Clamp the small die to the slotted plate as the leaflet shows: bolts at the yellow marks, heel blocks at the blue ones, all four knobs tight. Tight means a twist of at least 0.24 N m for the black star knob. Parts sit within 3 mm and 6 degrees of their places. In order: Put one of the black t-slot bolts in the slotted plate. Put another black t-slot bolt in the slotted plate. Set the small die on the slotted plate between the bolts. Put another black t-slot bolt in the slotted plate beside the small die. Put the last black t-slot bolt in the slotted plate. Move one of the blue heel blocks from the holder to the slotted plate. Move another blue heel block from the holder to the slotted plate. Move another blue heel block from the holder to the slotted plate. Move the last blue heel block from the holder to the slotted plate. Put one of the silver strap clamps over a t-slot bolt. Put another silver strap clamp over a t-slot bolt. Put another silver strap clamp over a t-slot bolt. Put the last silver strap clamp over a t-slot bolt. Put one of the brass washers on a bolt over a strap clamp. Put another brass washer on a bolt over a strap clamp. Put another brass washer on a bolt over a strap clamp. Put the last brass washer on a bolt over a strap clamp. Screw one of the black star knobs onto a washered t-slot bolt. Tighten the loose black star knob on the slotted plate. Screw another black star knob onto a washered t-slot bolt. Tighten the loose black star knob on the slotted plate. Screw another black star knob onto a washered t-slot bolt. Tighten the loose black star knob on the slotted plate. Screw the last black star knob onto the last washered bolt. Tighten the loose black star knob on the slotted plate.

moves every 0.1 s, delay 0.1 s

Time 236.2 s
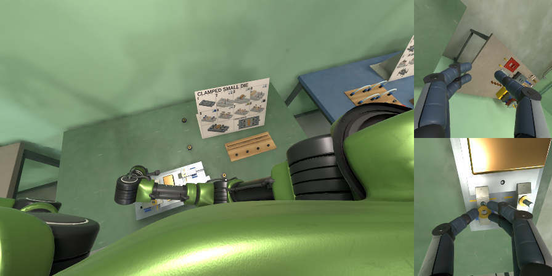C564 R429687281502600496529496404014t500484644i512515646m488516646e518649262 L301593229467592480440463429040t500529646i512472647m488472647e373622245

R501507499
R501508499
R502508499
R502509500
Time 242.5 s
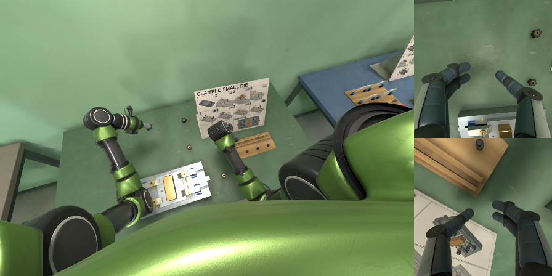C564 R522696340500600500442500418032t500475645i512524646m488524646e554654252 L418669345496597525599502511044t500531646i512470647m488470647e433652254

L558527551476498504500
L558527550485494505500
L558527549493489504500
L558527548499488504500
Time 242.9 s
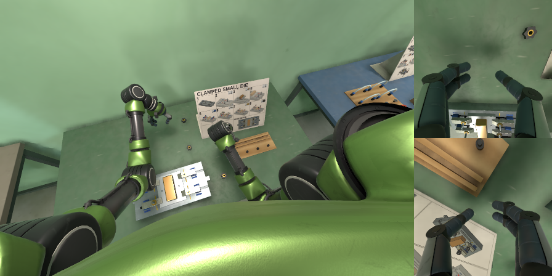C564 R522696340500600500442500418032t500475645i512524646m488524646e555654251 L438679362491600498598509515044t500531646i512470647m488470647e436644276

L556528547501488503500
L552532544502489503500
L542534536502490503500
L528533524502492502500
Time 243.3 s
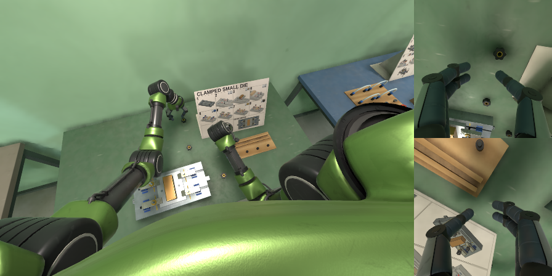C564 R522696340500600500442500418032t500475645i512524646m488524646e554654251 L456690379489599495595513530044t500531646i512470647m488470647e443636288

L515524512502494501500
L506513504
hold
hold
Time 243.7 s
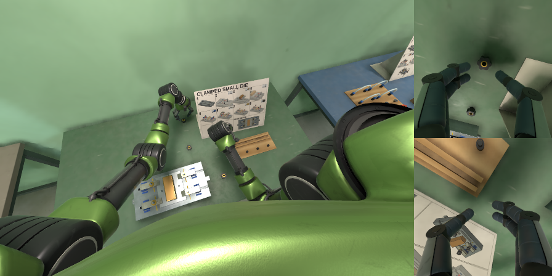C564 R522696340500600500442500418032t500475645i512524646m488524646e554654251 L462698383488599495592513536044t500531646i512470647m488470647e447632293

hold
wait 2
L499500499
R499499499 L498500499
hold
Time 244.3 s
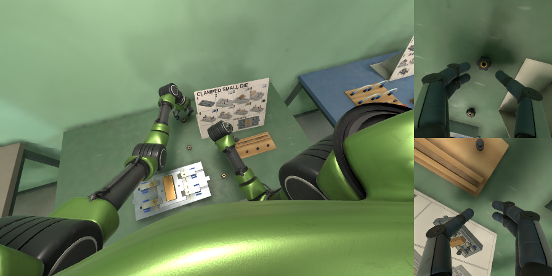C564 R522696340500600500442500418032t500475645i512524646m488524646e554654251 L462698383488599495592513536044t500531646i512470647m488470647e447632293

hold
hold
L499506500
L499513501t500496500i500504500m500504500
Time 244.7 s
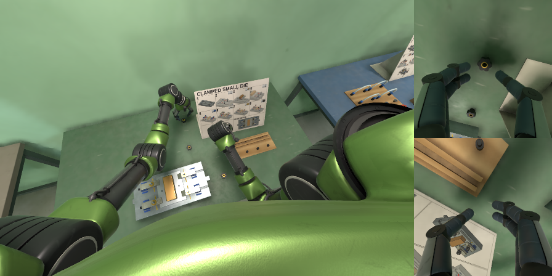C564 R522696340500600500442500418032t500475645i512524646m488524646e554654251 L461699384487599495592513536044t500531646i512470647m488470647e446632294

L499519501t500496499i500502499m500502499
L499521500500501500500t500497500i500503500m500503500
L499520499t500497500i500502500m500502500
L499517499t500495499i500504500m500504500
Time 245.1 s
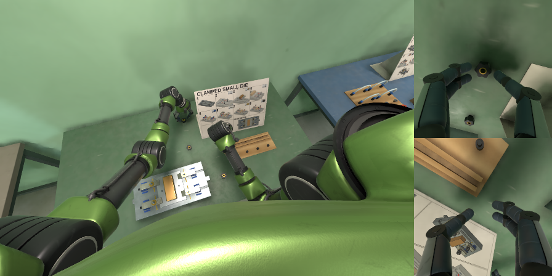C564 R522696340500600500442500418032t500475645i512524646m488524646e554654251 L461705384487599495592514536038t500528645i512472646m488472646e446630295

L500510499500500500500t500499500i500501500m500501500
Lt500501500
hold
Lt500496500i500504500m500504500
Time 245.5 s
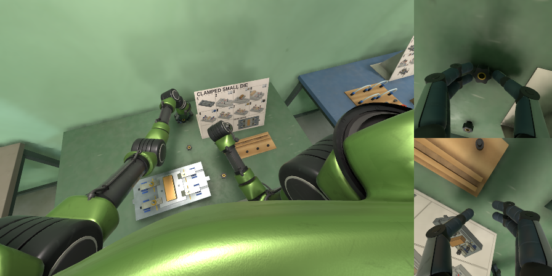C564 R522696340500600500442500418032t500475645i512524646m488524646e554654251 L461709384487599495593514535035t500526645i512474646m488474646e447629297

hold
Li500505500m500505500
Lt500496500i500505500m500505500
Lt500496500i500505500m500505500
Lt500501500i500505500m500499500
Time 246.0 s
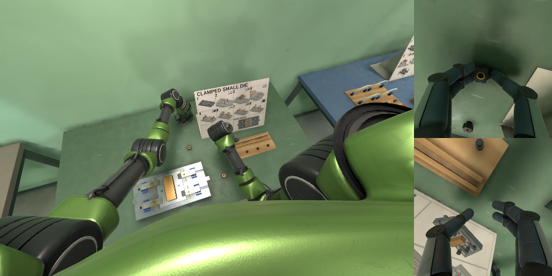C564 R522696340500600500442500418032t500475645i512524646m488524646e554654251 L461709384487599495593514535027t500522645i512479646m488478647e447629297

Lt500498499i500501499m500501499
Lt500495498i500503499m500504499
Lt500491497i500504498m500506498
Lt500494498i500503499m500504499
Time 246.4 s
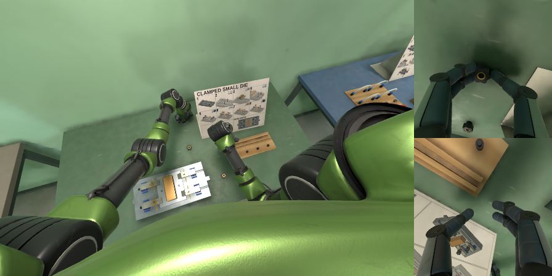C564 R522696340500600500442500418032t500475645i512524646m488524646e554654251 L461709384487599495593514535025t500522645i512480646m488479646e447629297

Li500504499m500504499
Lt500495499
Lm500505499
hold
hold
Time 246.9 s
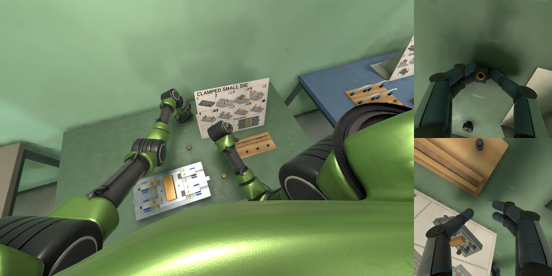C564 R522696340500600500442500418032t500475645i512524646m488524646e554654251 L461709384487599495593514535024t500521645i512480646m488479646e447629297

L500490499t500494498
L499481497t500493498i500505498
L499475489m500506498
L497474477
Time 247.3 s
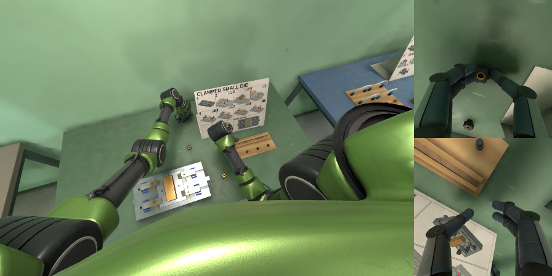C564 R522696340500600500442500418032t500475645i512524646m488524646e554654251 L461706384487599495593514535024t500521645i512480646m488480646e447630296

L495477460t500493498i500505499
L493480447t500492498i500506499m500507498
L492486441
L493491443
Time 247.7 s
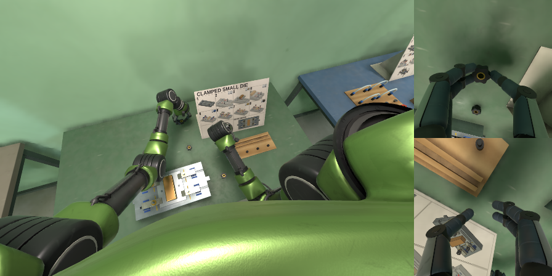C564 R522696340500600500442500418032t500475645i512524646m488524646e554654251 L460698373487599496593513535023t500521645i512480646m488480646e445640282

L495497454
L497502468
L498503482
hold
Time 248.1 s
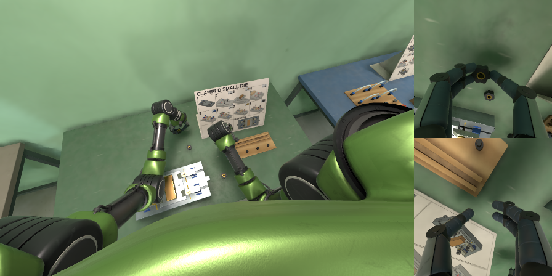C564 R522696340500600500442500418032t500475645i512524646m488524646e554654252 L458696357487599496593513535023t500520645i512481646m488480646e444648267

hold
hold
hold
R500497499 L500497499
R500492499e500493501 L500492499e500492501
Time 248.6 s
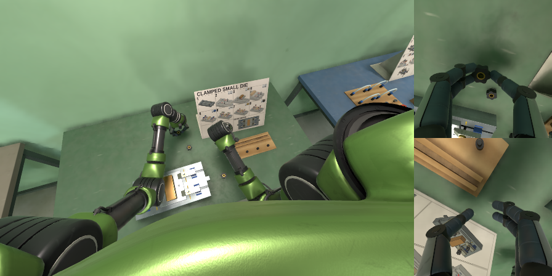C564 R522696340500600500442500418032t500475645i512524646m488524646e554654251 L457697354487599495593514535023t500520645i512481646m488480646e444649265

R500484499e500484501 L500484499e500483501
R500475499e500476501 L500475499e500476501
R500469498e499474501 L500469499e500473502
R500468498e499474502 L500468499e500473502
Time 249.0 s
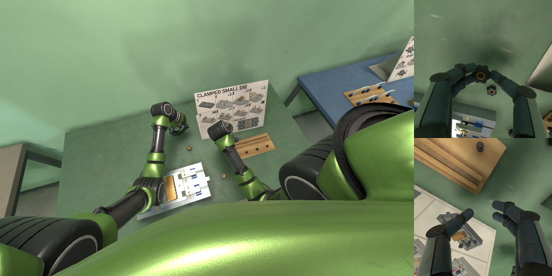C564 R522696340500600500442500418032t500475645i512524646m488524646e554654251 L457696354487599495593514535023t500520645i512481646m488480646e444649265

R499470499e499474502 L500470499e500474502
R499474499e499475501 L500474499e500474501
R500475500e499475501 L500475499e500474501
R500475499e500475501 L500474499e500474501
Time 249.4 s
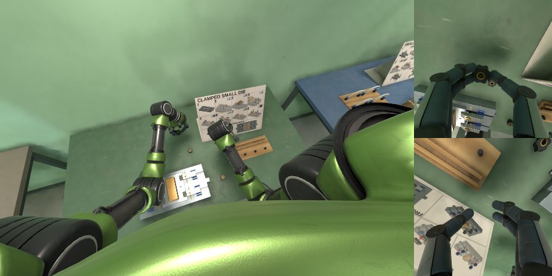C564 R522694340500600500442500418032t500475645i512524646m488524646e554654252 L457695355487599495593514535023t500520645i512481646m488480646e444649265

R500474499e500475501 L500474499e500474501
R500478499e500475500 L500478499e500475500
R500486499e500480500 L500486499e500480500
hold
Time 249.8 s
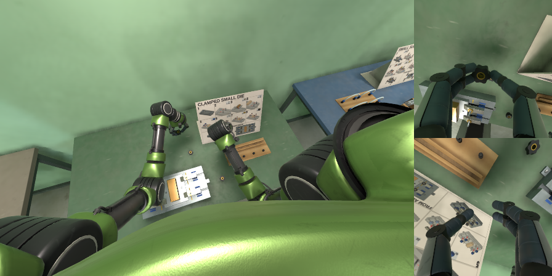C564 R522695340500600500442500418032t500475645i512524646m488524646e554654252 L457695355487599495593514535023t500520645i512481646m488480646e444649265

hold
hold
hold
hold
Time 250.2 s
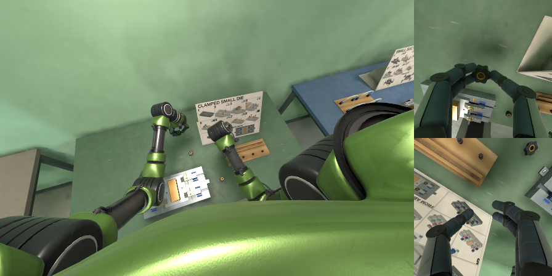C564 R522696340500600500442500418032t500475645i512524646m488524646e554654252 L457697355487599495593514535023t500520645i512481646m488480646e444649265

B497499500
B491495500
B481491500
B471487500
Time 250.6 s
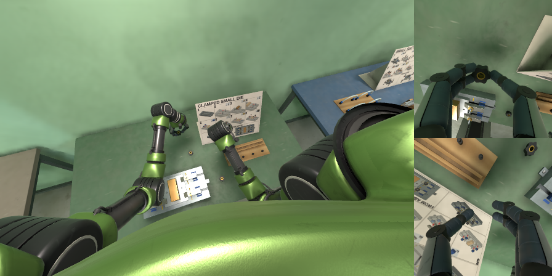C564 R522696339500600500442500418032t500475645i512524646m488524646e557654249 L458697354488599495593513535023t500520645i512481646m488480646e446649262

B462483500
B455479501
B448476501
B443474501
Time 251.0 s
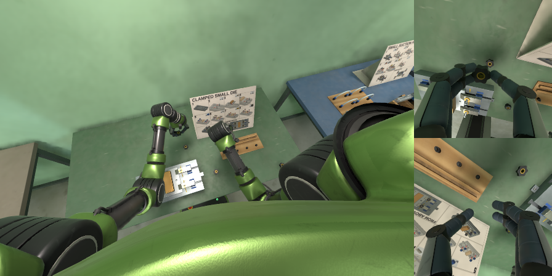C564 R522696339500600500442500418032t500475645i512524646m488524646e555654250 L458697353487599495593513535023t500520645i512481646m488480646e445649264

B440472500
B438471500
B438471501
B438472501
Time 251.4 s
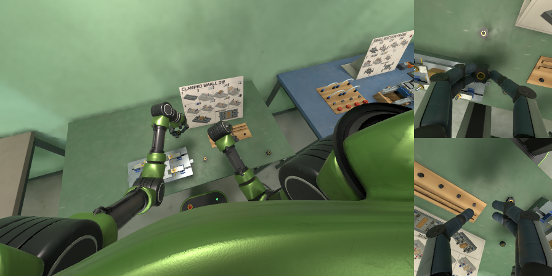C564 R522696340500600500442500418032t500475645i512524646m488524646e555654251 L458697354487599495593514535023t500520645i512481646m488480646e444649265

B441473500
B445474500
B451477501
B457481501
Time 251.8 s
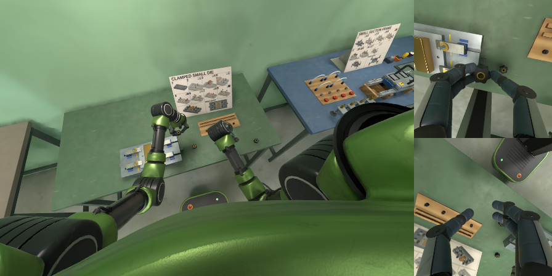C564 R521696341500600500442500418032t500475645i512524646m488524646e554654253 L457696355487599495593514535023t500520645i512481646m488480646e443649266

B466484500
B475488500
B484492500
R498500501
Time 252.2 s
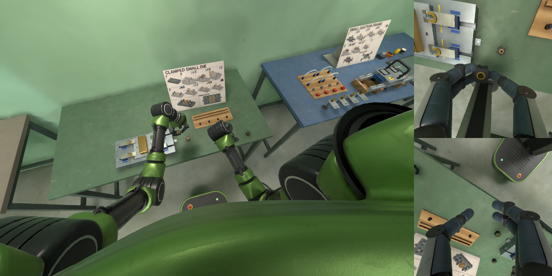C564 R521696341499600500442500418032t500475645i512524646m488524646e553654253 L457696355487599495592514535023t500520645i512481646m488480646e443649267

hold
hold
hold
hold
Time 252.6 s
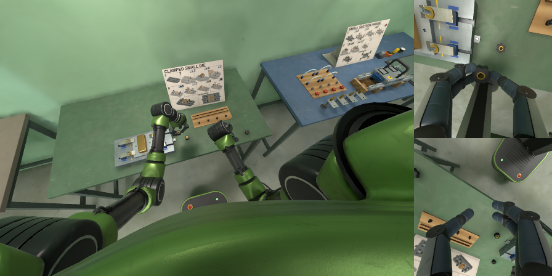C564 R522696340500600500442500418032t500475645i512524646m488524646e554654251 L458697355487599495593514535023t500520645i512481646m488480646e444649265

hold
hold
hold
hold
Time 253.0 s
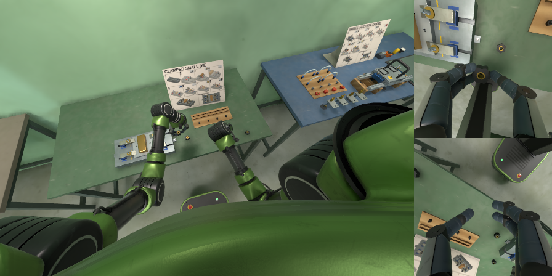C564 R522696340500600500442500418032t500475645i512524646m488524646e554654252 L457696354487599495593514535023t500520645i512481646m488480646e444649265

hold
L489502502500494500500
L477504504500486500500
L459507508500470500500
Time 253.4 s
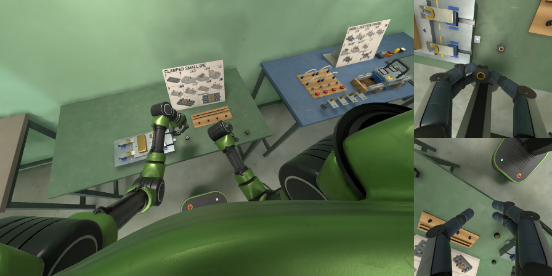C564 R522696340500600500442500418032t500475645i512524646m488524646e554654251 L457697355487599495592514537023t500520645i512481646m488480646e444649265

L446510512500457500500
L439511514500445500500
L438512514501440501500
L439513514501441501500
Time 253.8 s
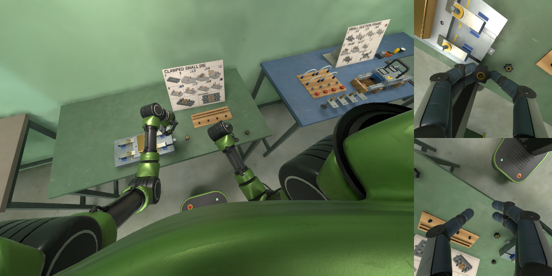C564 R522696340500600500442500418032t500475645i512524646m488524646e554654252 L440700359492599489566514574023t500520645i512481646m488480646e440649266

L440514514501446501500
L451514512501460501500
L466515508501474501500
L482510504501487501500
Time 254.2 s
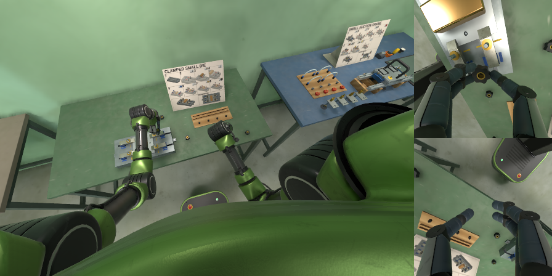C564 R522696340500600500442500418032t500475645i512524646m488524646e554654251 L420705364500599486507514599023t500520645i512481646m488480646e435647269

hold
hold
hold
L500499499500500501500
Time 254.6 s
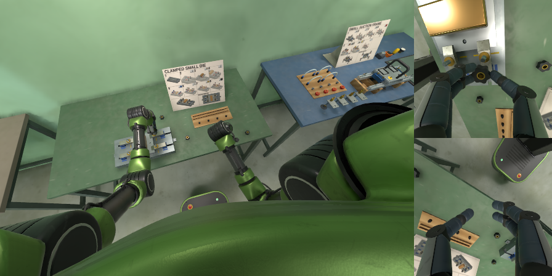C564 R522696340500600500442500418032t500475645i512524646m488524646e555654251 L415708365501599486496514599023t500520645i512481646m488480646e434646270

hold
hold
L497500498
L493501498
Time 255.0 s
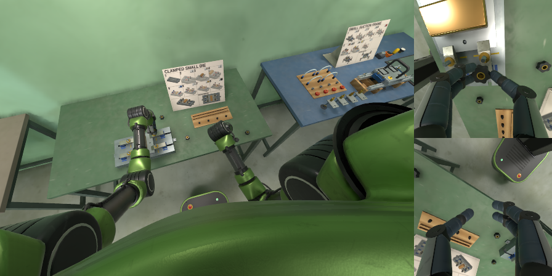C564 R522696340500600500442500418032t500475645i512524646m488524646e554654251 L415708365501599486496514599023t500520645i512481646m488480646e434646271

L490502497
L490502497
L492502498
L494503499
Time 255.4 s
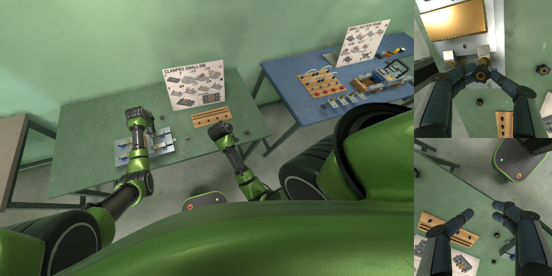C564 R522696340500600500442500418032t500475645i512524646m488524646e554654251 L412709364501599486496514599023t500520645i512481646m488480646e433646270

L496504499
L499504499
L500505499
L501506499
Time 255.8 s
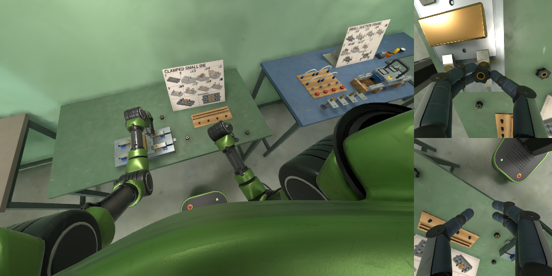C564 R522696340500600500442500418032t500475645i512524646m488524646e555654251 L410711364501599486495514599023t500520645i512481646m488480646e433646271

L501508499
L501509499
L501509499
L502509499
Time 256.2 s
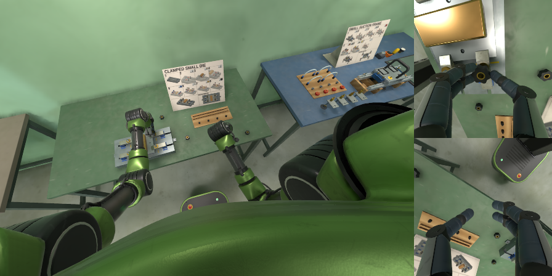C564 R522696340500600500442500418032t500475645i512524646m488524646e554654251 L411713364501599486496514599023t500520645i512481646m488480646e433646271

hold
hold
hold
hold
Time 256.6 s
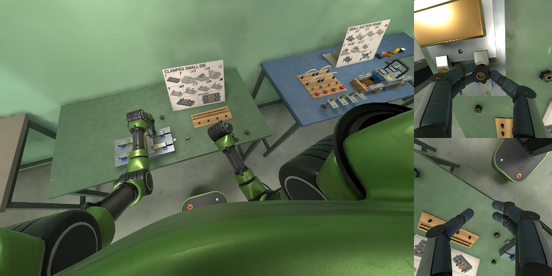C564 R522696340500600500442500418032t500475645i512524646m488524646e554654252 L411715365501599486496514599023t500520645i512481646m488480646e433646272

hold
L501501499500513500500
L501501499500528500500
L502501498500546500500
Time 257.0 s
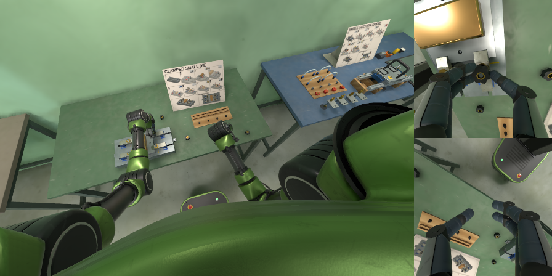C564 R522696340500600500442500418032t500475645i512524646m488524646e554654252 L411715365499599486503514599023t500520645i512480646m488480646e432646272

L503501498500558500500
L503501498500566499500
L503501497500569499500
L502501497500570499500
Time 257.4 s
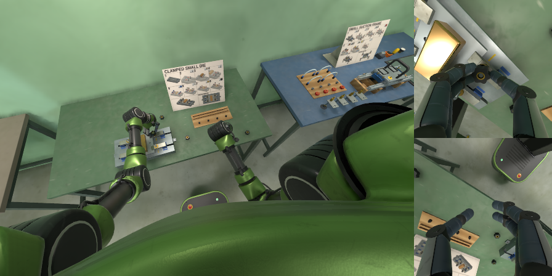C564 R522696340500600500442500418032t500475645i512524646m488524646e554654252 L411715364490599490566514574023t500520645i512480646m488480646e430644274

L502501496500570499500
L501501496499570499500
L501501496499570499500
L500501496499570499500
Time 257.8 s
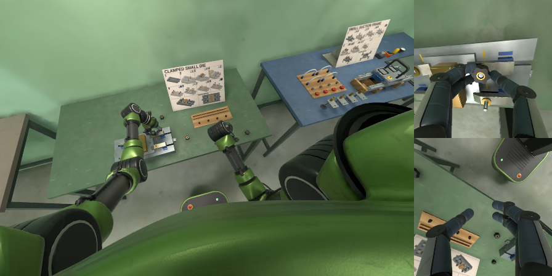C564 R522696340500600500442500418032t500475645i512524646m488524646e554654252 L412716364486599501599514500023t500520645i512480646m488480646e427639282

L500501495499570499500
L499501495499570500500
L499501496499569500500
L498501496499569500500
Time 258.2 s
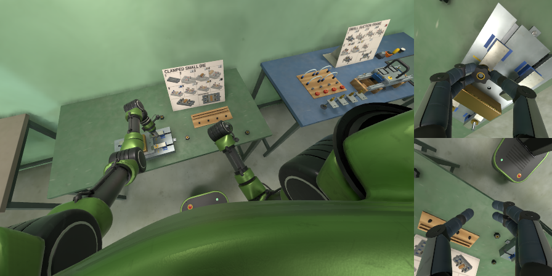C564 R522696340500600500442500418032t500475645i512524646m488524646e554654252 L412716363491599511565514426023t500520645i512480646m488480646e427634289

L498501497499570500500
L497501497499570501500
L497501498499570501500
L498501499500570501500
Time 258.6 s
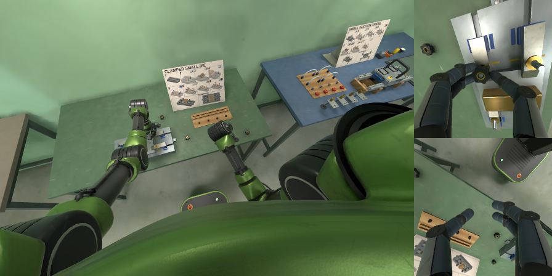C564 R522696340500600500442500418032t500475645i512524646m488524646e554654252 L411716363503599514488514402023t500520645i512480646m488480646e429633292

L498501499500570501500
L498501500500570501500
L498501500500570501500
L499501501500570501500
